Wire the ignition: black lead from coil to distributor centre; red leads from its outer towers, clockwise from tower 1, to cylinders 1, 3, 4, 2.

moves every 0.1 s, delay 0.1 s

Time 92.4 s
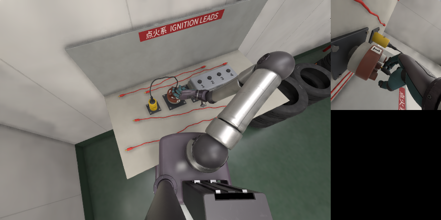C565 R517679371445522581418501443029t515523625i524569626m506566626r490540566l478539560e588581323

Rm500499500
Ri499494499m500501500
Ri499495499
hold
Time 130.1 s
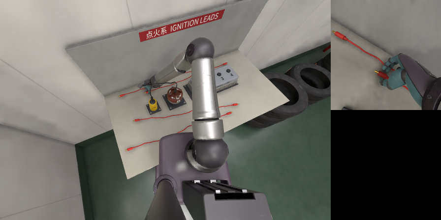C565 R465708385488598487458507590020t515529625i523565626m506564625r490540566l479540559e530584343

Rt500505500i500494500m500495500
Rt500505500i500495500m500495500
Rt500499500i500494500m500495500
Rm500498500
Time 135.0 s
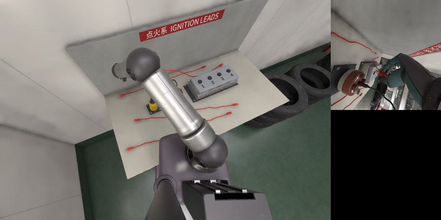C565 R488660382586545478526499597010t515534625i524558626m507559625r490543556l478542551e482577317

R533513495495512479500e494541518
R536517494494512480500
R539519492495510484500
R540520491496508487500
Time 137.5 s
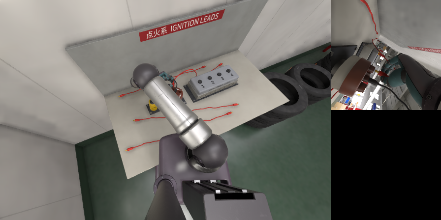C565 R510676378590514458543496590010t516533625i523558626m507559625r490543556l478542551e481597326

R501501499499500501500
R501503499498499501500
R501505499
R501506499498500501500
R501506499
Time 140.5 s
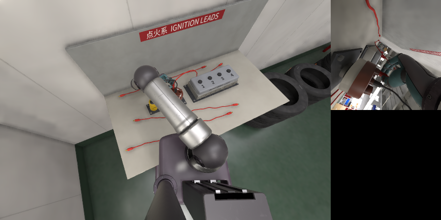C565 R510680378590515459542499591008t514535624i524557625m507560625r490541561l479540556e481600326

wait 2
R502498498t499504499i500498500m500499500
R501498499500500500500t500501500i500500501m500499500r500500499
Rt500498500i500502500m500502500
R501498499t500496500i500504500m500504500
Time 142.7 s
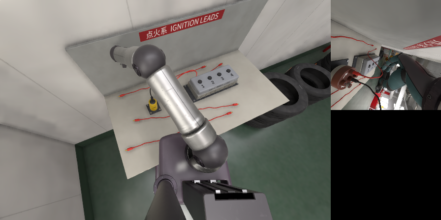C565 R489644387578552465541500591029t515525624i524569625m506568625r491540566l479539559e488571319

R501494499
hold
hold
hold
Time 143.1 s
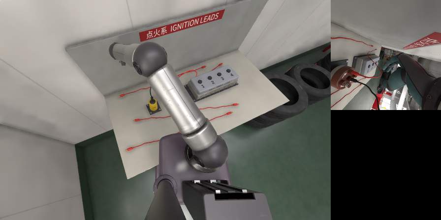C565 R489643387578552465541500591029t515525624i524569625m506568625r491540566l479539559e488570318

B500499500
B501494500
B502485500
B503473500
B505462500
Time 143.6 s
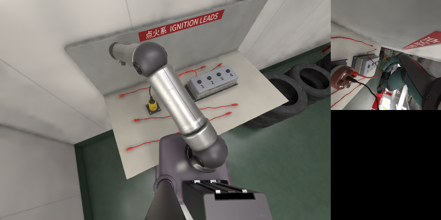C565 R490642387578552465541500591029t515525624i524569625m506568625r491540566l479539559e492570319

B506452499
B507444499
R501500499 B508438499
B509433500
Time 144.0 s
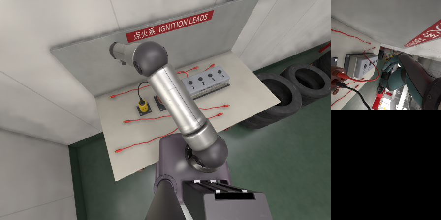C565 R490642387578552465541500591029t515525624i524569625m506568625r491540566l479539559e492570319

B509430500
B508429499
B508431499
B508434499
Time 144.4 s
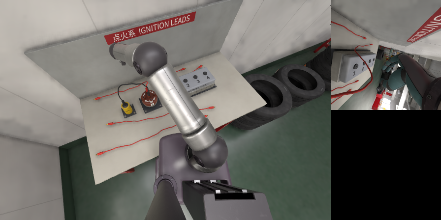C565 R489643387578552465541500591029t515525624i524569625m506568625r491540566l479539559e492570319

B508439500
B507445500
B506454500
B505463499
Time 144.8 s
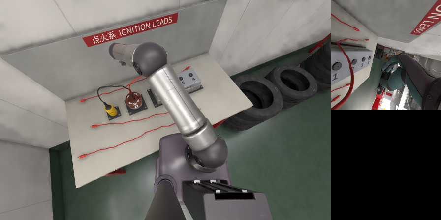C565 R488643387578552465541500591029t515525624i524569625m506568625r491540566l479539559e490571319

B503474499
B502485500
hold
hold
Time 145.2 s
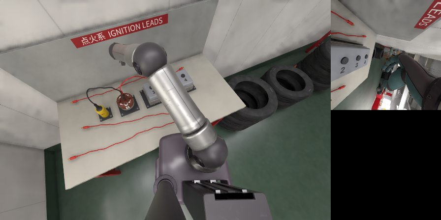C565 R488643387578553465541500591029t515525624i524569625m506568625r491540566l479539559e487571318

hold
hold
hold
R503501502501499502500
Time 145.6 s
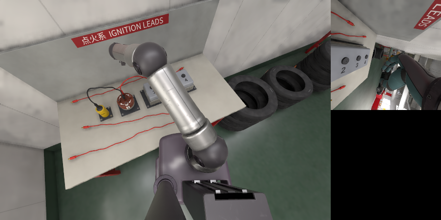C565 R489643387578552465541500591029t515525624i524569625m506568625r491540566l479539559e489570318

R502504506502497503500
R504509513504493506500
R507514519506490509500
R509521525507486513500
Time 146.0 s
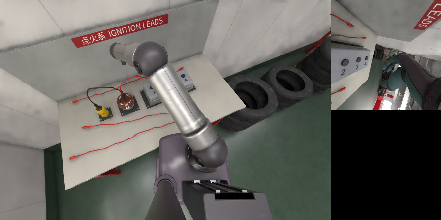C565 R489644390577556469538499593029t515525624i524569625m506568625r491540566l479539559e490569319

R511527529508484516500
R511531531508482518500
R511533532508481519500
R511534532507481519500
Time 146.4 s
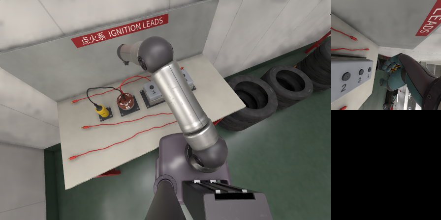C565 R492653400571569486522497597029t515525624i524569625m506568625r491540566l479539559e495565319

R512534531506481520500
R512535531505481520500
R512535531504481520500
R512535531504481520500e522505516
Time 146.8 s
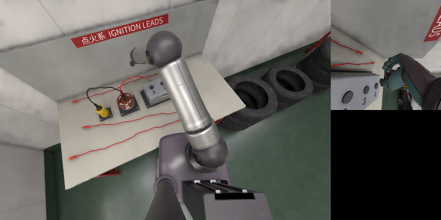C565 R494664410557582503504493600029t515525624i524569625m506568625r491540566l479539559e501564322

R512535531503480520500
R513536531502480520500
R513535531501480520500
R512533529500481519500e517523523
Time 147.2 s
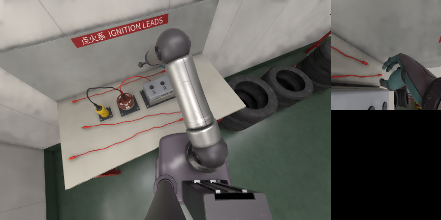C565 R497675421537591515485489598029t515525624i524569625m506568625r491540566l479539559e506567328

R512532526498483517500e536525529
R511530524497484516500e560527534
R511528525497485515500e575532536
R511522525499486514500e574534531
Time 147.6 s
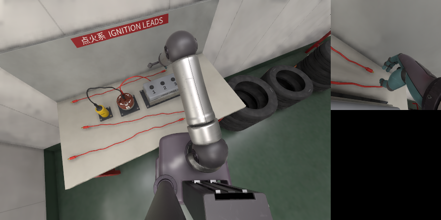C565 R499686429518597518470488595029t515525624i524569625m506568625r491540566l479539559e519575337

R509515521500489511500e559530522
R507509515500492508500e541524514
Re525516508
hold
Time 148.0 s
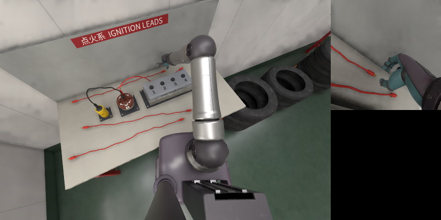C565 R500691435505598518461485591029t515525624i524569625m506568625r491540566l479539559e533582342

R502500501
hold
hold
hold
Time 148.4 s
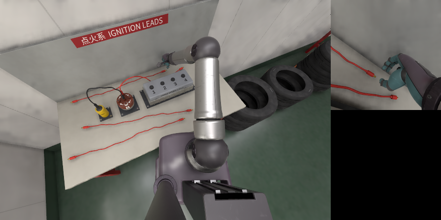C565 R500691436503598518460485590029t515525624i524569625m506568625r491540566l479539559e535583342

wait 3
R500499499
R499499499
hold
hold
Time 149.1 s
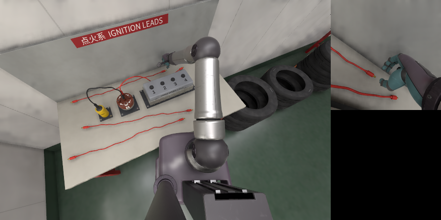C565 R500691436503598518460485590029t515525624i524569625m506568625r491540566l479539559e535583342

hold
hold
R498505498
R494512498499499500500
R487524497498499499500
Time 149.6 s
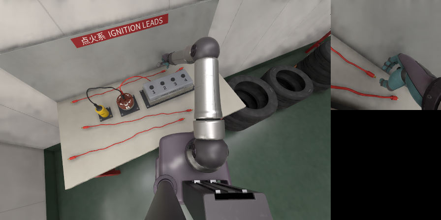C565 R499692436503598518460485590029t515525624i524569625m506568625r491540566l479539559e535584343

R482533497496498498500
R483536497
R487535498496498498500
R495531498495499498500
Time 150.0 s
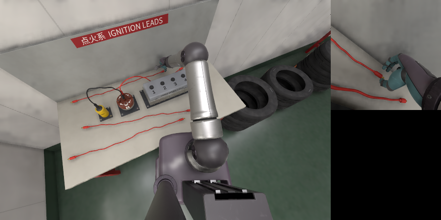C565 R495703435505599514458489590029t515525624i524569625m506568625r491540566l479539559e525591344

R497521500493499497500
R498511501493500497500
R497502502493500496500
Rt500501501
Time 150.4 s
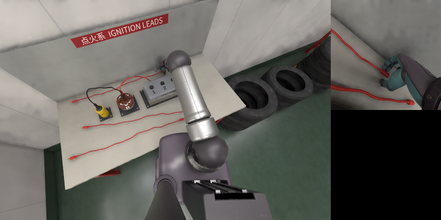C565 R494708435507599507457497590029t515525624i524569625m506568625r491540566l479539559e509598342

hold
hold
hold
hold
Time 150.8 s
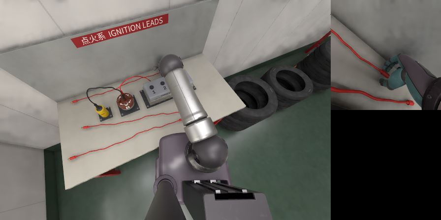C565 R494708435509599505457500590028t515525625i524568625m506568625r491540566l479539559e505600341

hold
R500501499t500506500i500495500m500495500
R500502498
R500502498500499500500t500506500i500495500m500495500
Rt500506500i500495500m500495500
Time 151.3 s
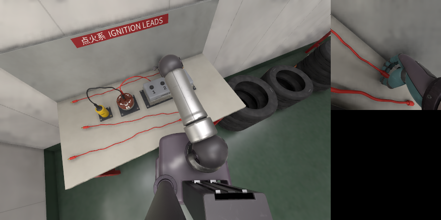C565 R493708436509599505457499590018t515531625i524564625m506564626r491540566l479539559e504600341

R501502498t500506500i500495500m500495500
Rt500507500i499494500m500494500
R501502498499500500500t500503499i499499500m500499499
Rt501510497i499497499m500496498l500500499
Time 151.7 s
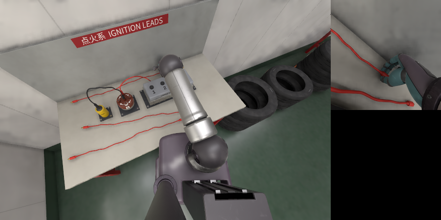C565 R493708436509599505457500590012t515533626i524561626m506560626r491540566l479539559e504601341

Rt502516494i499494497m500493496r500500497l500500498
R502502498t502520493i499491497m500491496l501500497
Rt502518493r500500497
Rt502518493m499491496r499500497l501501497
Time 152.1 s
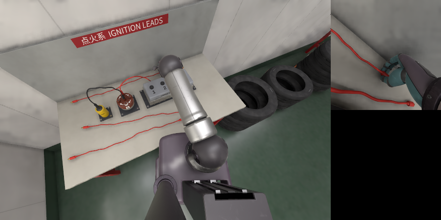C565 R493708436509599505457500590010t515535625i524561625m507560625r491540563l479539557e504601341

hold
Rt502518494r500500497l500500498
R502499498r500501497l500500498
R502495498
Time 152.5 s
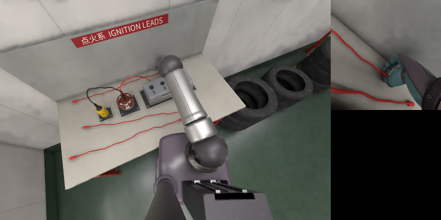C565 R493708436509599505457500590010t515535624i524561626m506560625r490540559l479539554e504601341

R502485498
R502474498i498490497r500501498l500501498
R501468499
R501470498t501512496i498493498m500493497
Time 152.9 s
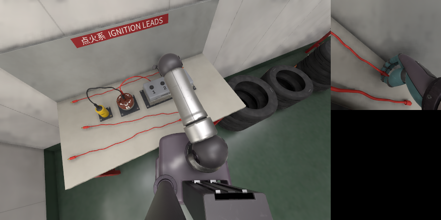C565 R493703435509599504457500590010t515535625i524561626m506560625r490541557l479540552e503597340

R501479498r499501499l500501499
R501487499
Rt501513496r500502499
R501497499
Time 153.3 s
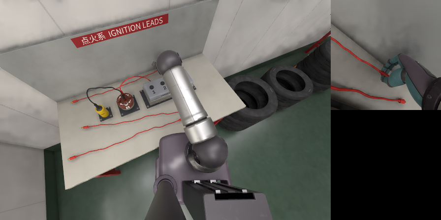C565 R493698435510599504457500590011t515535625i524561626m507560625r490542556l478541551e502593338

R501498499
hold
R501498499
R500495497500501502500
R498489495499503504500
R496479491497505508500
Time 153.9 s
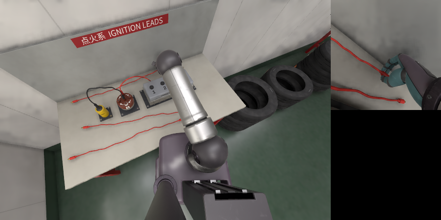C565 R493697435509600504457500590011t515535625i524561626m507560625r490543556l478541551e503592338

R493470487495508512500
R490460482494510516500
R488453479494512519500
R486449476494514521500
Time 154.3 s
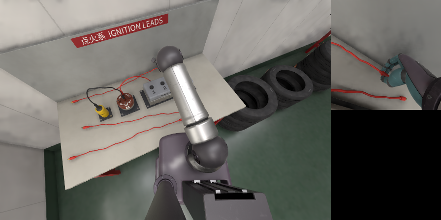C565 R490689431497600499464500593011t515535625i524561626m507560625r490543556l478541551e504583335

R486448474494514523500
R484449472494514523500
R484451470495514524500
R483453468496514524500
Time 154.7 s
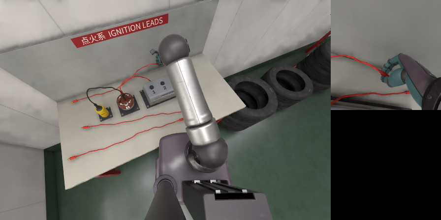C565 R485673424474596496479499598011t515535625i524561626m507560625r490543556l478541551e507569329

R483454466497514524500e526457476
R483456463498514524500
R481458461499514524500
R480460459499514524500
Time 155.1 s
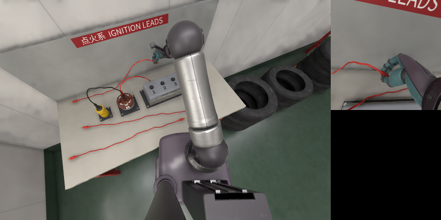C565 R478659414450587499494498600011t515535625i524561626m507560625r490543556l478541551e515555321

R478462457500514524500
R476464455501514524500e491473463
R475465453503514524500
R474468452504515523500
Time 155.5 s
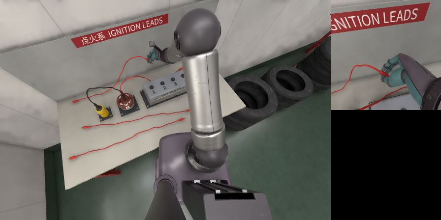C565 R470648402431572507509498600011t515535625i524561626m507560625r490543556l478541551e515546311

R474470452505515523500
R475474450505515523500
R475479448506515524500t501515495i499492497
R476487446507515524500t502516495i499491497m499492497
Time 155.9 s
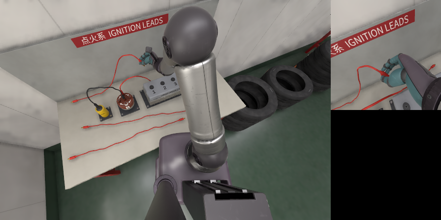C565 R461638388418553522524498597011t515535625i524561626m507560625r490543556l478541551e508541299

R477496444508515523500t502518494m499491497e465506480
R479507443509515522500e456516489
R480518443509514520500e447528496
R482532447509513518500
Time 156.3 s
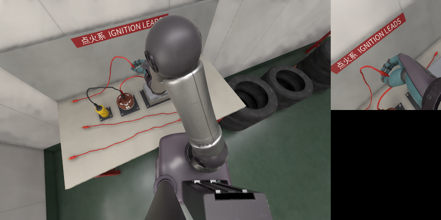C565 R453636372412530538539498592010t515535625i524561626m506560626r490543556l478541551e497545295

R482544454508511515500
R480556466506508510500
R478563478504504507500
R479565489t501513496i499493498m500494497e452570517
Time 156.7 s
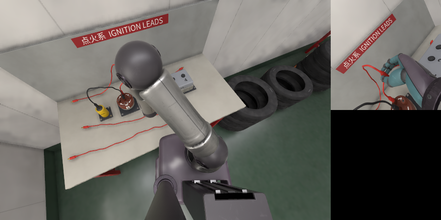C565 R447649360414514549549498587010t515535625i524561626m506560626r490543556l478541551e479561299

R481562496501501502500
R485553499
R490542500
R495529500
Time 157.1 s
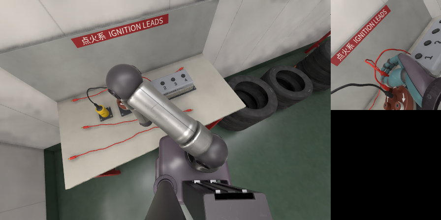C565 R441667358414511550550498587011t515535625i524561626m507560625r490543556l478541551e469580303

R498517500
R500509499
hold
R501501499
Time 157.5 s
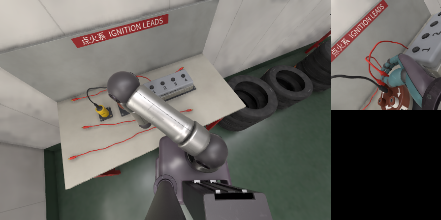C565 R440673358414511550550498586011t515535625i524561626m507560625r490543556l478541551e467584304

hold
hold
hold
hold
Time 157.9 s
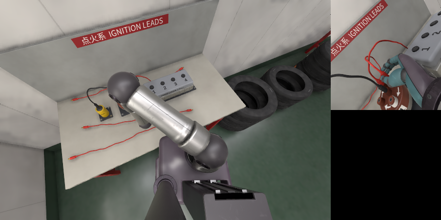C565 R440673358414512550550498586011t515535625i524561626m507560625r490543556l478541551e467584304

hold
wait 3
R501501499502500501500
R501503499503500501500
R501506499504499502500
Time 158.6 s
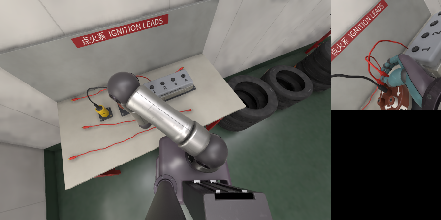C565 R440674358414511550550497586011t515535625i524561626m507560625r490543556l478541551e467585304

R501508499505499502500
R501508499
R502508499
R501506499
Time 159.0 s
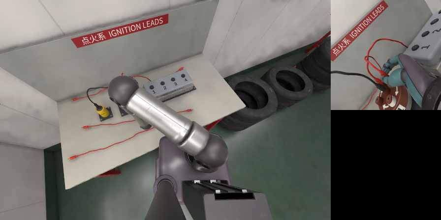C565 R440676358414507550549494587011t515535625i524561626m507560625r490543556l478541551e466590305

R501505499
R501503499
hold
hold
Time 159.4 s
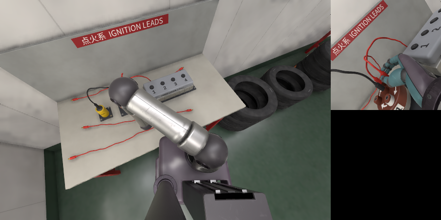C565 R440677358414507550550494587011t516535625i525561626m507560625r490543556l478541551e465592305

Rt501514495i498492497m499493497
Rt501516495i498491497m499492497
Rt501518494i498490496
Rt502523491i498487495m499489495r499500501l500500501
R500502498502500498500t505540479i496478491m499481490r499499501
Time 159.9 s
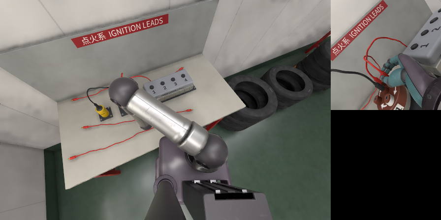C565 R440677358414507550550494587010t516535625i524561625m506560625r490543556l478541551e465592305

R500505498504500495500t509553461i494470484m499472483
R500507497507500493500t509553461m498472482
R500508497509500492500t508553461i491471484m498471482r500501499
R500509496511500493500i493469483
